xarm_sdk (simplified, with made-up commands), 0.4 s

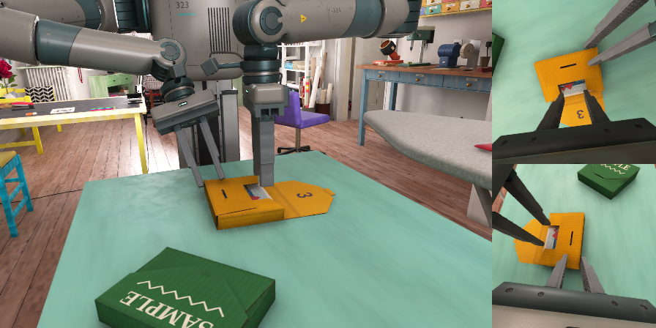R 547 -44 38, 45 24 -86, 4 -97 -25, 33. L 608 50 58, 0 0 -100, -100 3 0, 48. Base. Camera 1181 -84 280, -93 17 -33, 19 98 -4
right.set_servo_cartesian([546.7, -44.5, 38.0, -163.5, -26.6, -5.3])
right.set_gripper_position(218)
left.set_servo_cartesian([607.9, 49.8, 57.7, -180.0, 0.2, -91.8])
left.set_gripper_position(321)
base.move(0.0, 0.0, 0.0)

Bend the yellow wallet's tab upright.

right.set_servo_cartesian([546.3, -44.3, 34.2, -163.9, -26.3, -5.1])
right.set_gripper_position(216)
left.set_servo_cartesian([607.8, 71.5, 58.5, -180.0, 0.1, -116.6])
